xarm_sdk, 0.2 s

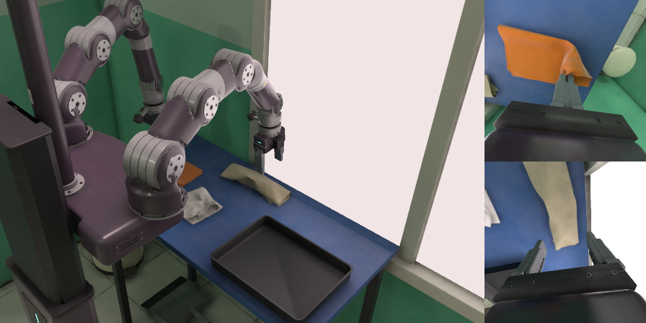R 573 -80 115, 7 0 -100, 100 1 7, 78. L 428 299 90, 0 -3 -100, -9 100 -3, 2. Base. Camera -444 -913 1041, 60 56 -58, 69 -72 1
right.set_servo_cartesian([572.9, -80.1, 114.6, 175.9, -0.1, 90.5])
right.set_gripper_position(709)
left.set_servo_cartesian([427.7, 298.7, 89.6, -178.0, 0.0, -174.9])
left.set_gripper_position(22)
base.move(0.0, 0.0, 0.0)

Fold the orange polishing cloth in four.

right.set_servo_cartesian([572.9, -80.3, 114.5, 175.9, -0.1, 90.5])
left.set_servo_cartesian([429.9, 279.3, 96.4, -180.7, -0.1, -174.9])
left.set_gripper_position(49)
base.move(0.0, 0.1, 0.0)
